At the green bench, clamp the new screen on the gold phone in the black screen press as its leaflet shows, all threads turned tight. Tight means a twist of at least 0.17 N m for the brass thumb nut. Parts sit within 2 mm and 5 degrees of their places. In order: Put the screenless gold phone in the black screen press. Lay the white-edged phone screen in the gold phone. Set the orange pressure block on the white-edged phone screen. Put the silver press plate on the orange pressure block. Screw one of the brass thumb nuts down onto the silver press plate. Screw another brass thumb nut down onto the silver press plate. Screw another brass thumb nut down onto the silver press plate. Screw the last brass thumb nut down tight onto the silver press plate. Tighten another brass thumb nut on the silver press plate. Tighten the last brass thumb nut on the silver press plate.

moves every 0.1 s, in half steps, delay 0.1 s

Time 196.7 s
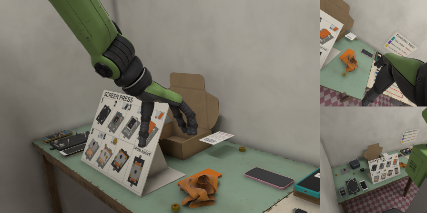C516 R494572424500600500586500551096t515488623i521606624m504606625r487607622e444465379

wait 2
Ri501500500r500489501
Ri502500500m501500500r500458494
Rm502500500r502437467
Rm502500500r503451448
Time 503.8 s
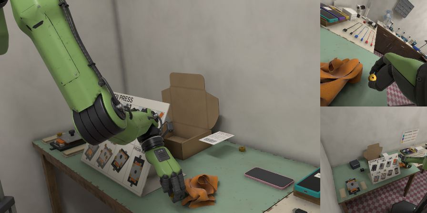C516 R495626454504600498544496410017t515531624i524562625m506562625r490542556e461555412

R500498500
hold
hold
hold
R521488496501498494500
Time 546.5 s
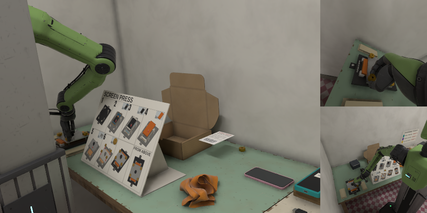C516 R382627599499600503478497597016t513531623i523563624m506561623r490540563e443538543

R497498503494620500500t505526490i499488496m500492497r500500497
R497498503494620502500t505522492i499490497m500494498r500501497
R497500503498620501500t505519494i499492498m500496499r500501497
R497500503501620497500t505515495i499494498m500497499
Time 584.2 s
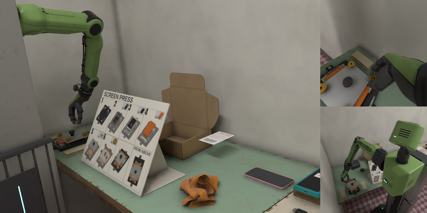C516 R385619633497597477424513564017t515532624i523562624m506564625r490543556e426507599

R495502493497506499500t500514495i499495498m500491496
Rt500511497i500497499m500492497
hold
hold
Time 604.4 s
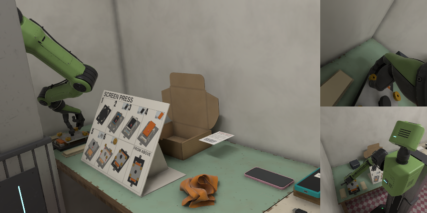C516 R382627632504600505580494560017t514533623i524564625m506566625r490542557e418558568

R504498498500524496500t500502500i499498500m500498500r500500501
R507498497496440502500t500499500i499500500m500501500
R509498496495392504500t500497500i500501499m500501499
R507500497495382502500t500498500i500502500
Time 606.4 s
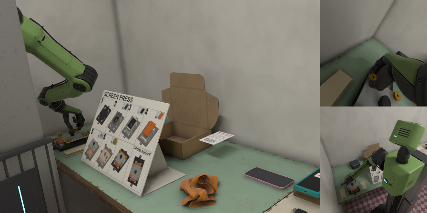C516 R382627632504600505580494560018t514532624i524564625m506565625r490541558e418557568

R499496498505572491500i499494499
Rr500501499
Ri499494498
Rt502503499r500501500
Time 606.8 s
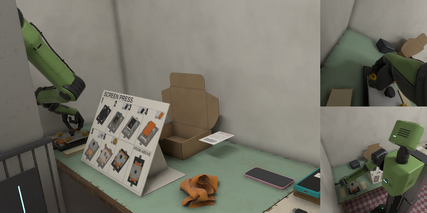C516 R382627632509599504597490522018t515533624i524565626m506566626r490542556e403566572

R504498498500492500500t501502500i499496499m500497499r500500501
R504496500497452503500t500501500i500499500m500499500
R507496501493410505500t499500500i500501500m500501500r500499500
R506496499495386502500t499498500i500502500m500503500r500500499
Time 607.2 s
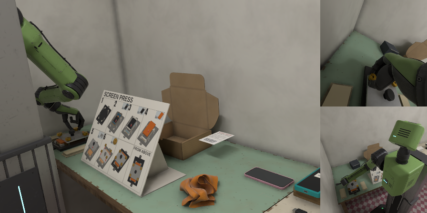C516 R382626632506600504586493551020t515531625i524566626m506566626r490542557e412561569

R506500499496382502500t499498500i500503500m500504500
R504502500496380502500t500499499i500503500m500502500
R503502501495380502500m500499500
R502500499491380500500
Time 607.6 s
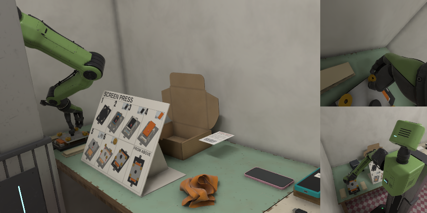C516 R383626632501600504530496595026t515528624i524569626m506569626r490543556e428547569

R500500500488380499500t500499500i499494499m500495499r500498510
R499502503493380499500t500502500i499496499m500498499
R501502502498396501500t501513497i499492498m500494498r500499506
R503500501498474501500t503525492i498488497m500490496r500501498
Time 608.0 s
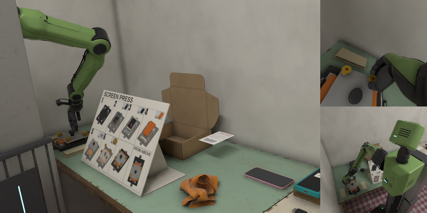C516 R382627632501600499450501586022t515528624i523565625m506565625r490540565e434525581

R503498501499560498500t503530488i498487496m500488495r500500497
R503498501504608500500t501525490i499490496r500500497
R504498500510618502500t500523491r500500497
R503498501509618500500t500520493i499491497m499489496
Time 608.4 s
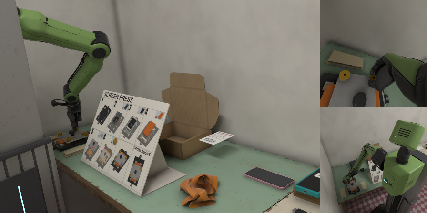C516 R382627631500600501487499599016t517533623i524562624m506564624r490541561e434528578

R503498501508618499500t499517494i498493498m499491497r500501497
R502498499505618496500t499515495i498494498m499492497r500501497
R502498499504618494500t499512497i499495499m500493498
R502498499504618494500t498510497i499495499m500494498r500501498
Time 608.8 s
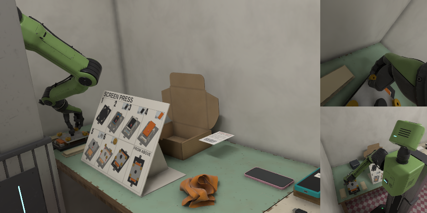C516 R382627632502600505565495576016t517533623i523563625m506565625r490542557e423552568

R501498497506602493500t499507498i499496499m500495498
R503498497501524497500t500502499i500498499m500498499r500500501
R507500495496440502500t501499500i500500499m500499499
R511500495495392502500t501497500i500501499m500500499
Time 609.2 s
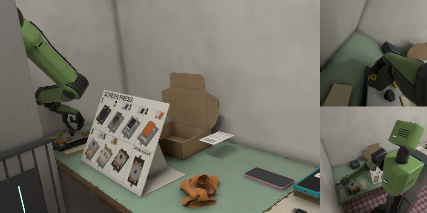C516 R382627632506600504590492542018t517533623i524564625m506567626r490542557e407564570

R509500496495380502500t500498500m500501500
R505500498496378502500
R502500499494378501500m499500500
R500500500491378500500t499501500m500499500
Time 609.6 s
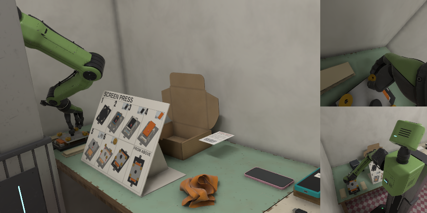C516 R383627632501600504532496595023t518529624i524565624m506568625r490542558e427547569

R500502500490378498500t497498500i500499501m501496500r500498508
R500502500493378499500i500498501m501496500
R502500499498392501500t498499500
R501500497498470501500t500508499m500498499
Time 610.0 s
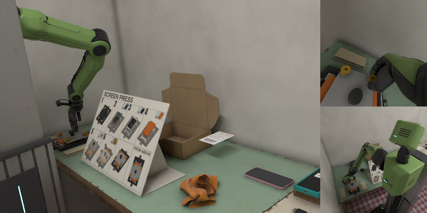C516 R383627632501600500451501587023t515527624i524564625m506564625r490540565e434526580

R500498496497556499500t502520495i499494498m499493497r500500498
R498496495503606501500t503528491i498489496m499489495r500500497
R498496496507616501500t504523492m499490496r500500497
R497498497509618500500t503520493m500490496r500500497
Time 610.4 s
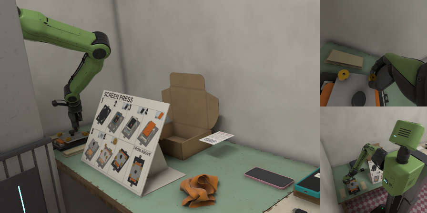C516 R383627632500600501498499600017t514532624i524563625m506563624r490540563e434534575

R497498499508618499500t503516495i499492498m500492497r500500497
R496498500505618498500t502513496i499493498m500494498
R496498502505618496500t502511497i499494498m500494498r500501497
R496496502507618495500t502509497i499495498m500495498
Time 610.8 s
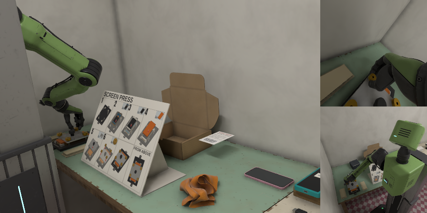C516 R383627631502600504565495575017t515532624i524564625m506563625r490540560e423552568

R496496502508610492500t502507498r500501497
R498496501506570493500t502506499r500501498
R500496500502528495500t502508498i498492498m500492497
Rt502509497i498490497m500490496r500501499
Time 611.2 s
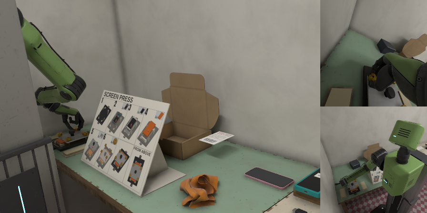C516 R382627631509600505597490523018t514532624i524565625m506565626r490542556e404565571

hold
R500496500500492500500t501507498i499493498m500493497
R502496499497452503500t500503500i500498500m500498500
R504498500493410505500t500499500i500501500m500501500r500499501
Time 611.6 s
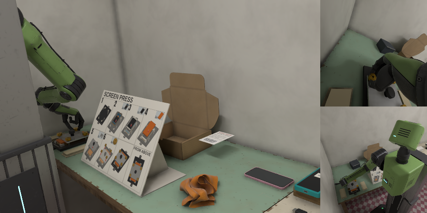C516 R382627631508600504596491526018t515532623i524565625m506564625r490543556e404566571

R506498499493386505500t500498500i500503500m500503500
R504498500496382502500t499498500
R502500499496380502500i500501500
R502500499495380502500
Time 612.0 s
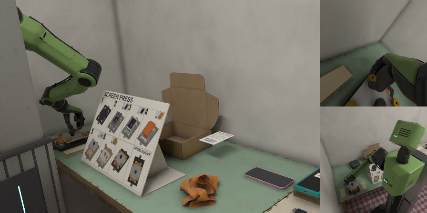C516 R383627632502600504550495587024t515529624i524568625m506567626r490542557e423553568

R502502499492380501500
R500502500491384500500t500499500i500496500m501496500r500498509
R498502501493404499500t501503500i499498500m501497499
R501502502497426499500t502513497i499494498m500494497r500500505
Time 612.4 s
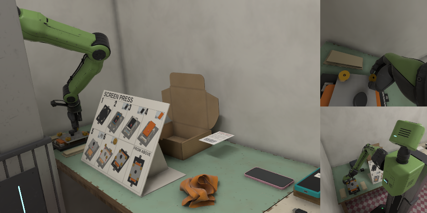C516 R383627631501600500471501596022t515529624i524565625m506566626r490540562e434530577

R502500499501438502500t502522493i499491497m499490496r500501498
R502498499501448502500t501522492i499491497m499490496r500500497
R501498502500488500500t500520493r500500497
R497500503499530498500t499512496i499494498m500493497r500500497
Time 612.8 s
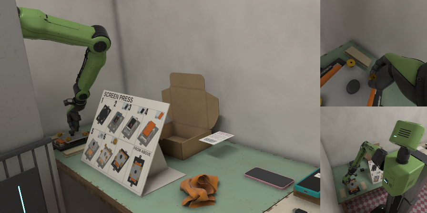C516 R383627631500600500435500576017t516532623i524563625m505564625r490540562e434523583

R498498501499554498500i499495499
R500496500500564500500t500514496r500501497
R502498499503584503500t501516495m500492497
R502498499508604503500i499494498r500501498
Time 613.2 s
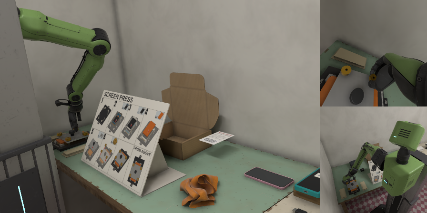C516 R383627631500600499469501595017t515532624i524563625m506564625r490541558e434525581

R501498497511616500500t500514496m500493498r500501498
R499498498507618497500t500513496i499495498
R500498500505618496500t499512497m500494498r500501499
R500498500503618497500t499510497
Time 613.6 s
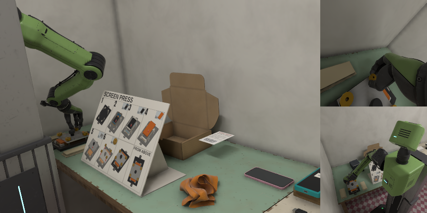C516 R382627631502600505557495582017t515532624i524564625m506565625r490542556e424553568

R500496500504618494500i499495499
R499496498506602493500t500507498i499496499m500495498
R504496498501524497500t500502499i500498499m500498499
R508498499496440502500t500498501i500500499m500499500
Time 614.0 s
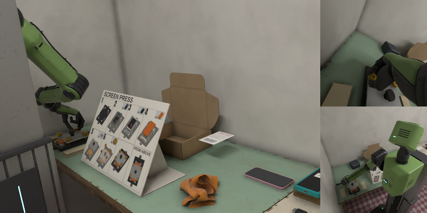C516 R381627632507600505595492532018t514534623i524565625m506567626r490543556e407564570

R510498498495392502500t500496501i500501500m500500499
R507498497495380502500i500502500m500502500
R504500500496378502500m500502500
R501500502495378502500t500500499
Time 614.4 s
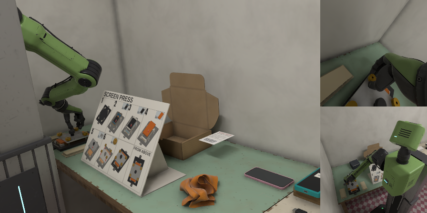C516 R383627631502600504550495587023t515529624i524566625m506567625r490543556e423553568

R500500500491380500500t500501499i500498500
R499500498490384498500t500501500i500498501m501496500r500497510
R500502500493404499500t500499500i500497501m501495500
R500502500496424502500t500502500i499501500m500499499
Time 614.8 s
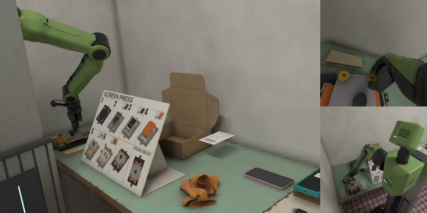C516 R383627632501600500471501596022t515528624i524565625m506566625r490540561e434530578

R500502500501436502500t501511497i499497498m500497498r500501500
R501498497503446503500t502518495i499494498m499494497r500500497
R502498499501488502500t502523492i499491497m499491496r500500497
R499500503497530499500t501523492i499490497m500490496r500500497
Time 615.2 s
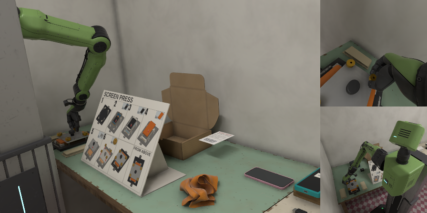C516 R383627631500600500435500576018t516532624i524564625m506564624r490540563e434523583

R498498501499554498500i498489497m500489496r500500497
R500496500499564498500t501521492i498491497
R500496500504584500500t502520493i498492498m500491497r500501497
R500498500507604501500t502517494i499493498m500491497
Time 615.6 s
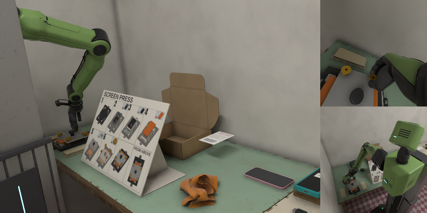C516 R383627631500600499469501595017t515532624i523563624m506564624r490540560e434526581

R499498498509616500500t501516495i499494498m500493497r500501497
R499498498508618499500t501514496m499494498r500501498
R500498500505618498500t500511497i499495499m500495498
R500496500503618497500t500510497i499495499r500501499
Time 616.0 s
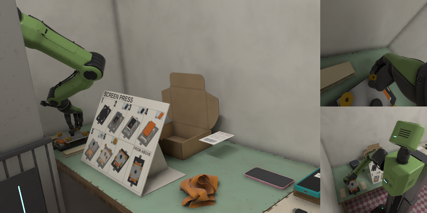C516 R382627631501600504549496587017t515532624i524563625m506565625r490542557e428547569

R500496500504616494500t501509498r500501499
R500496500506608493500t502508498i499495498
R499496498506570493500t502507498m499493497
R501496497502528495500t502506498
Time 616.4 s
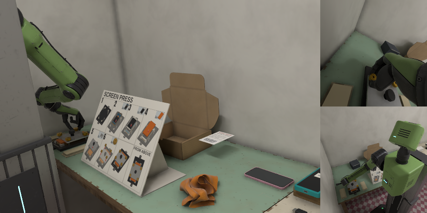C516 R382627632508600505596491528018t514533623i524565625m507567626r490543556e407565570

Ri499493498m499491496
R504496498499500498500t502508498i498491498m500490496
Rt502511497i498490497m500490496
Rt502513496
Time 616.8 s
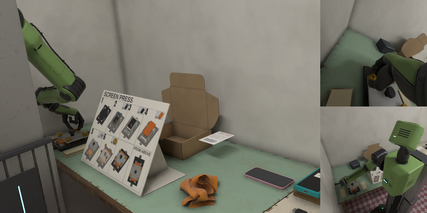C516 R382627632509599504597490522017t515533624i524565625m506565625r490543556e403566572

R504496498500490500500t501509498i499493498m500493498
R505498498497452503500t500503499i500498499m500498499
R508502499494410507500t500499500i500501500m500501500
R508502499493386505500t499498500i500502500m500502500
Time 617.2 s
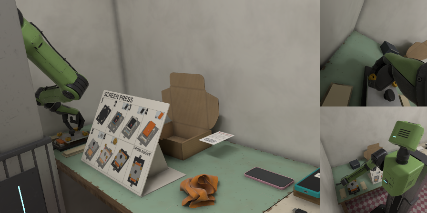C516 R382627632507600504590492542018t516532624i524565625m506565625r490543556e407565571

R506502499495382502500i500502500m500502500
R504502500495382502500
R503502501494380501500m500499500
R503502501491380500500m500499500
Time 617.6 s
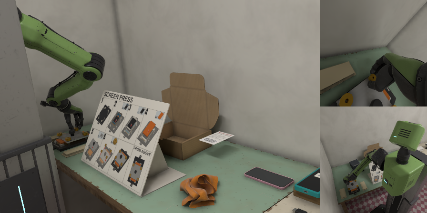C516 R382627632501600504531496595023t517530624i524567625m506567625r490543556e428547569

R503502501491380500500t498498500i500496500m500497500r500497511
R503504501496380500500t499503500i499498500m500499500r500497510
R503502501500396500500t500514496i499494498m500494497r500499506
R505502502500474500500t501525491i498490496m500489495r500501498
